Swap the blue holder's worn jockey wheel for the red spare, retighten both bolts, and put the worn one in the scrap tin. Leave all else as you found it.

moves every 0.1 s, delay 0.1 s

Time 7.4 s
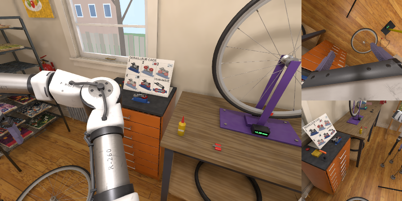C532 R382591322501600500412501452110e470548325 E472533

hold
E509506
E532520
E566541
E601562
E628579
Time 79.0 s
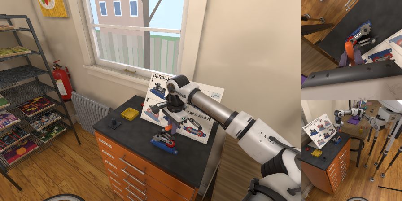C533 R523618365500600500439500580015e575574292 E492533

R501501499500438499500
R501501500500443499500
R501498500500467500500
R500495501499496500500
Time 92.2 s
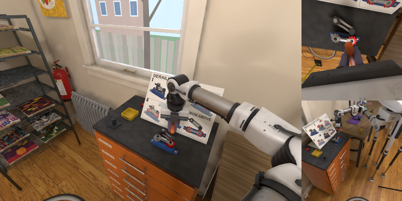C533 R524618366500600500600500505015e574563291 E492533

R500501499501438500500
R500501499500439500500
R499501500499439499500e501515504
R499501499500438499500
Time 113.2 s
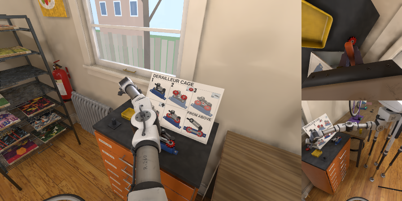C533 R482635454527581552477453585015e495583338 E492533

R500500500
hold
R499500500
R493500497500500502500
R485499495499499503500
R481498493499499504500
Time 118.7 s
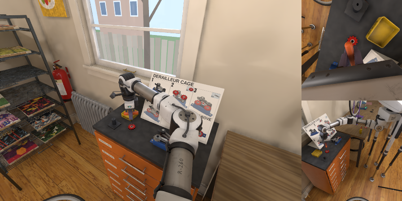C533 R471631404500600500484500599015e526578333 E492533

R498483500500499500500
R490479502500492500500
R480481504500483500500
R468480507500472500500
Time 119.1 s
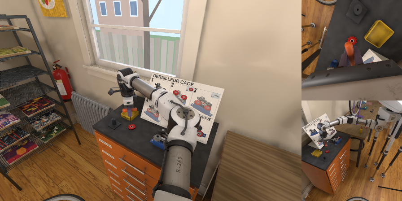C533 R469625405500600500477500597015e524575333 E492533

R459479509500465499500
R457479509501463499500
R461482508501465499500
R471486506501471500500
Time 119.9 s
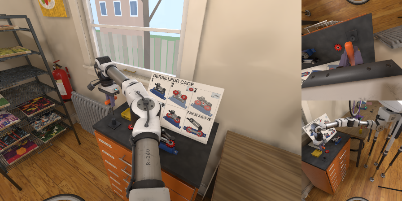C533 R444613410500600500418500557015e495569336 E492533

R499501500
hold
hold
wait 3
R500506499
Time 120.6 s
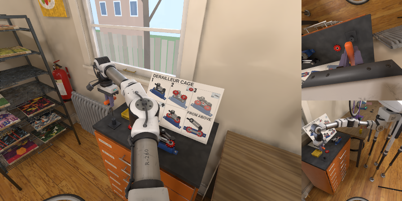C533 R444614410500600500418500557015e494570337 E492533

R499512499
R500514499
R500512499
R500509499
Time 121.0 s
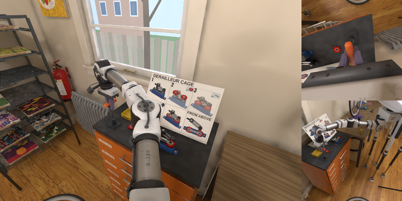C533 R444619410500600500418500557015e496572337 E492533

R499507500
hold
R500502500
hold
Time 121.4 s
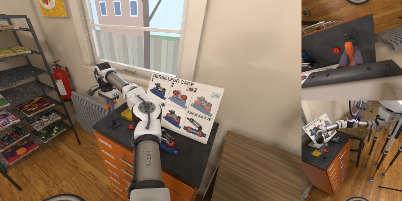C533 R444621410500600500418500557015e496573337 E492533

hold
R500506500
R500513500
R500518500
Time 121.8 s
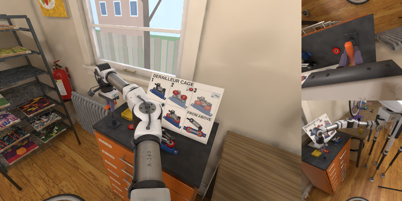C533 R444623410500600500418500557015e497574337 E492533

R500517501
R500513500
R500508500500500500521
R500504500
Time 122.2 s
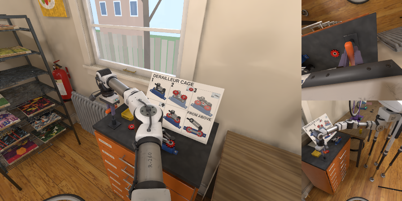C533 R444629410500600500418500557015e498577338 E492533

R500501500
hold
hold
hold
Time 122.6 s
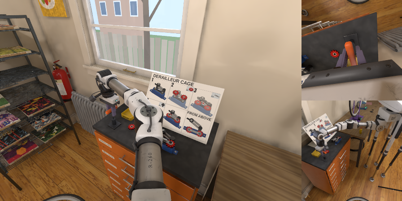C533 R444629410500600500418500557032e498577338 E492533

hold
hold
hold
hold
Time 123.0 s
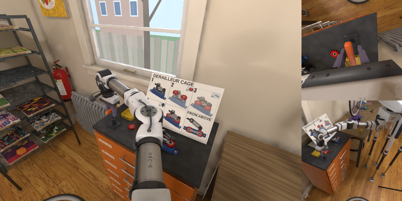C533 R444629410500600500418500557036e498577338 E492533

R500490500
R500478500
R501466499
R503462498500501500500
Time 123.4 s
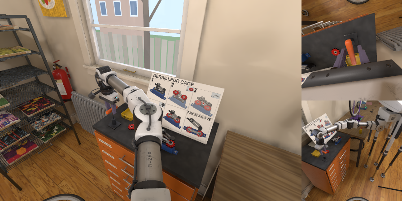C533 R444623410500600500418500557036e497575337 E492533

R511466494500506500500
R522476488500514500497
R536488481500522500500
R545495476500527500500
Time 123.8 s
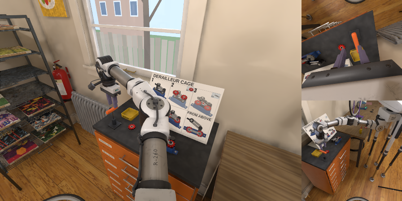C533 R450611406501600501426500567036e502568336 E492533

R550500473499529501500
R550501473499530501500
R550501473499530501500
R550501472499530500500e552504477
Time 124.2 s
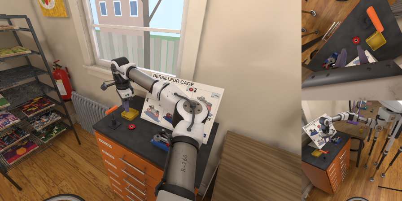C533 R470611396500600502459499591033e527567331 E492533

R551501472499530500500e549503474
R550501473499530501500
R550500473499530501500
R550500473499530500500
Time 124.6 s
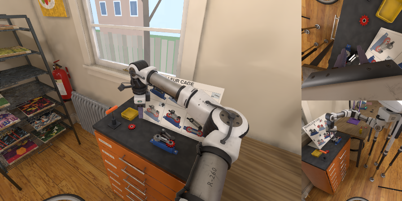C533 R490611384500600501500499600033e548568320 E492533

R548501474499530500500
R545503476499528500500
R537509481499524501500
R528516485499520500500
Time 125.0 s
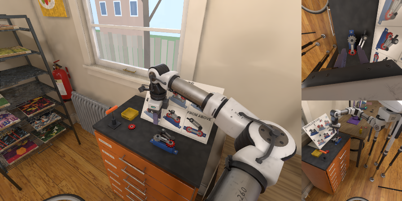C533 R511612373500600501543499590033e566567303 E492533

R519525490499512500500
R512530494
R506531497500500500500
R502528499
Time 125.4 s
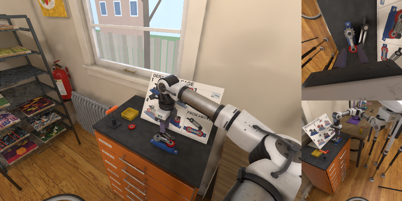C533 R516623370500600500553500585033e571573299 E492533

R500521500
R500513500
R500506500
hold
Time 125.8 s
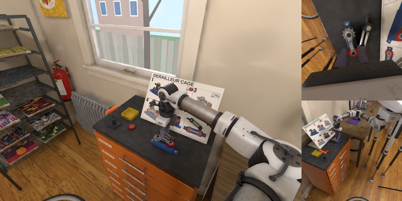C533 R517629370500600500553500585033e571575299 E492533

hold
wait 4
R499506501500500500491
R499513501
R499516500
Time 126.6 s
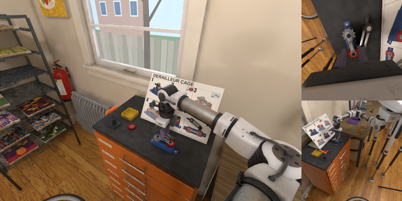C533 R516631370500600500553500585033e571576299 E492533

R499515499
R499512500
R500508500
R500504500
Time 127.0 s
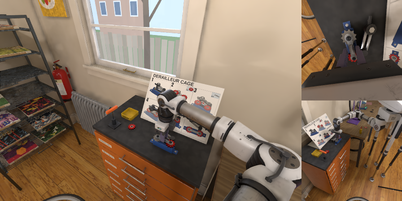C533 R516637370500600500553500585024e571579299 E492533

hold
hold
R500500500500500500476
hold
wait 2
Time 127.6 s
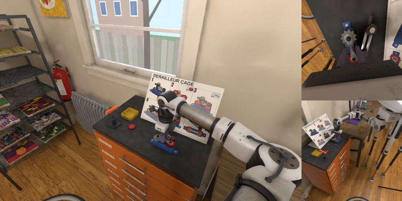C533 R516637370500600500553500585011e571579299 E492533

hold
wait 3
R500497500
R500495500
R500494500
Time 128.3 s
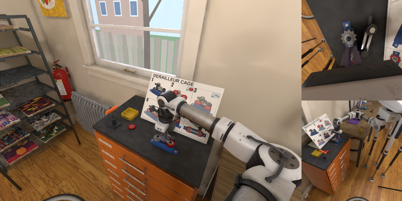C533 R516637370500600500553500585009e571579299 E492533

R500496500
R500497500
hold
hold
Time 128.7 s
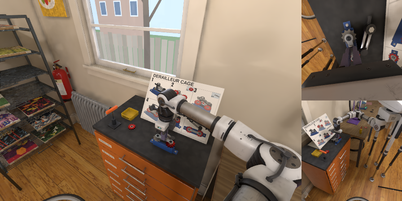C533 R516635370500600500553500585009e571578299 E492533

hold
R499491500
R498482501500499500500
R494479504500492500500
R489484507500482500500
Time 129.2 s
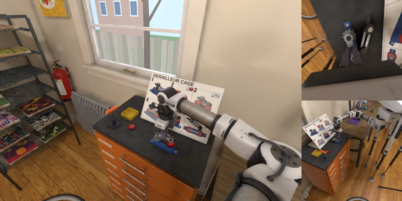C533 R516631370500600500552500585009e571576299 E492533

R482491511500469500500
R476496515500460500500
R473499517500455499500
R472500518500453499500
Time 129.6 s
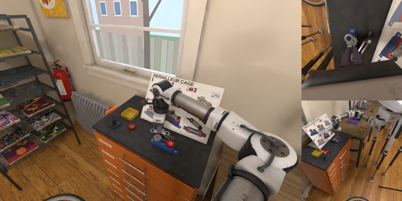C533 R509627375500600500516500599009e566575305 E492533

R472501517500453500500
R473502516500453500500
R476504515501454500500
R480507513501457500500e484509515
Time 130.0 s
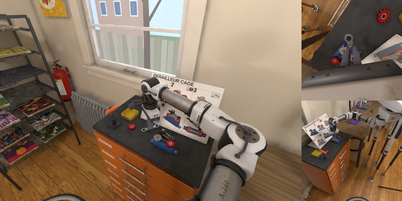C533 R496627382500600500444501583009e555576316 E492533

R483512511500468500500
R485517509500479500500
R490525506500490500500
R495529503
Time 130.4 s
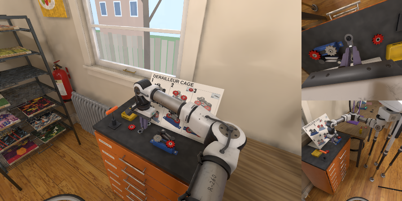C533 R490633386500600499417500555009e551580320 E492533

R499530501
R499525501
R500518500
R500512500
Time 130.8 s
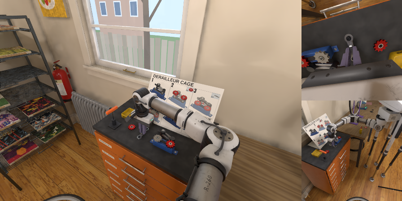C533 R489645387500600499415500553009e550587321 E492533

R500509500
R500508500
R500507500
R500506500500500500517
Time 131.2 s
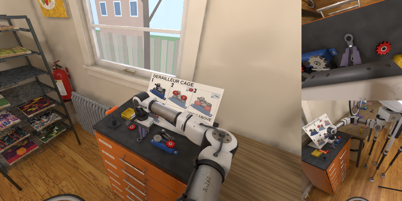C533 R489649387500600500415500553009e550588321 E492533

R500504500
hold
hold
hold
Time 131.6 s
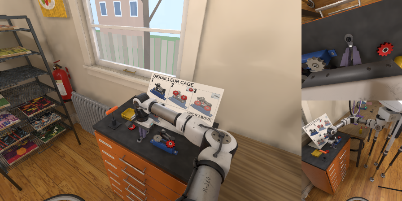C533 R489650387500600500415500553016e550589321 E492533

hold
hold
hold
R500490500
R500478500
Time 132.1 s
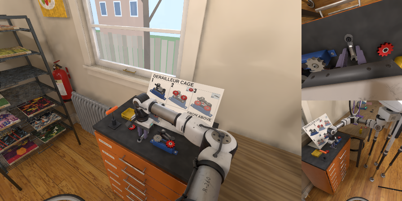C533 R489650387500600500415500553026e550589321 E492533

R501464499
R503458497
R511460493
R521469487500500500530
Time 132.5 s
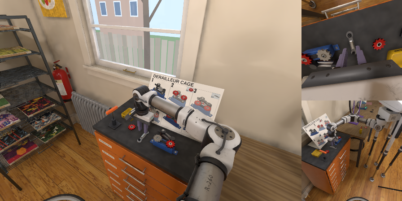C533 R489638387500600500415500553026e550582321 E492533

R531482481
R536493477e529502474
R534503479500499500500
R527507483
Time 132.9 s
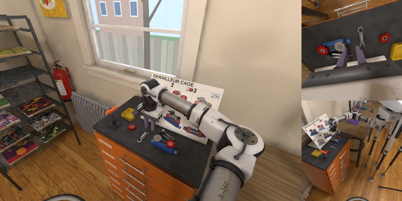C533 R500629380500600500415500553027e560578312 E492533

R516508490
R508508495
R503506499
hold
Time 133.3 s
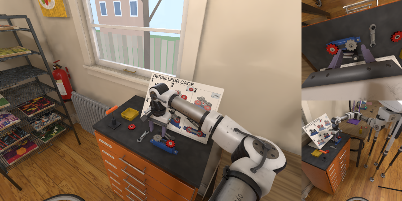C533 R508631375500600501415499552056e566581306 E492533

hold
hold
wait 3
R500507499
R500514499
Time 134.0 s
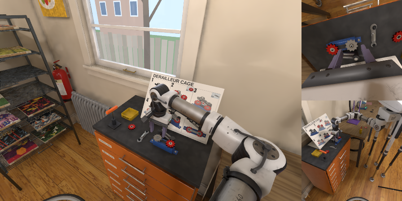C533 R508632375500600500415500552056e566581306 E492533

R500518499
R500516500
R500512500
R500509500500501500500
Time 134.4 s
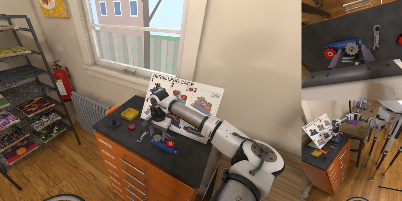C533 R508639375500600500415500552056e567584306 E492533

hold
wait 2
R500500500500500500460
R500500500500500500460
R500500500500500500460
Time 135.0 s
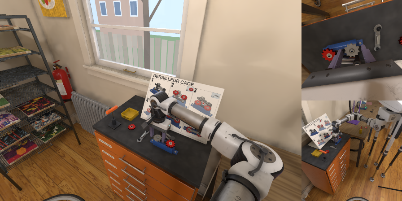C533 R508640375500600500415500553056e567585306 E492533

hold
R500500500500500500460
R500500500500500500490
R500500500500500500490
R500500500500500500490
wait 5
R499490500
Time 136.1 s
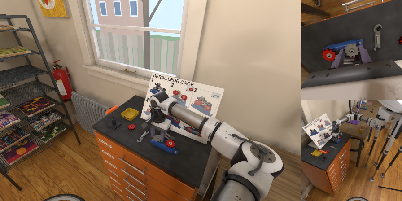C533 R508640375500600500415500553044e567585306 E492533

R498480502
R494475508500503500500
R488477517501506500500
R478485529502511501500
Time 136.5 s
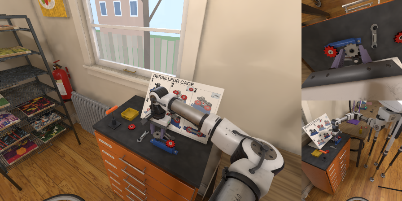C533 R507633377500600500417500555044e564580309 E492533

R471494538502515502500
R467500543503518502500
R466501545503518501500
R465500546504518501500
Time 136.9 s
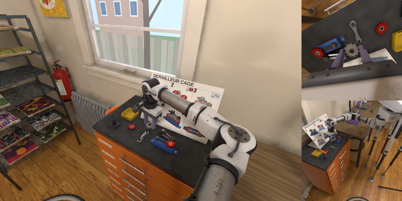C533 R497630390498600503428497569044e554579318 E492533

R465500546504518502500
R466500546504519502500
R467501546503518502500
R467501545503518502500
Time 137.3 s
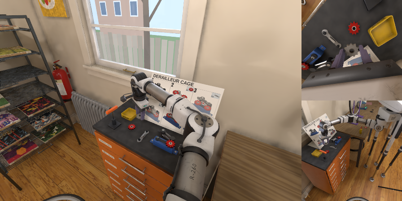C533 R483630408497600507448493585044e534579330 E492533

R469502542504517502500
R473504537504516501500
R479507530503515501500
R484513522502510500500
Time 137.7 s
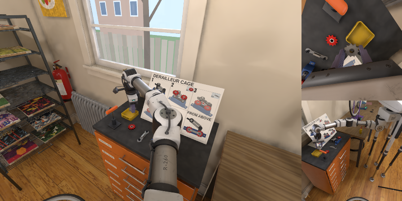C533 R470631425497599511470488595044e509579337 E492533

R489517516
R495516509
R499512504501500500500
hold
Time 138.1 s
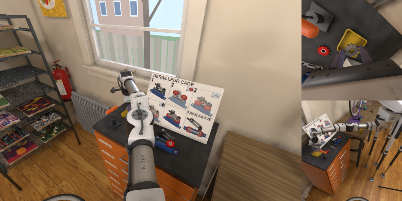C533 R465637432498599513479487597044e490582337 E492533

R500503500
hold
hold
hold
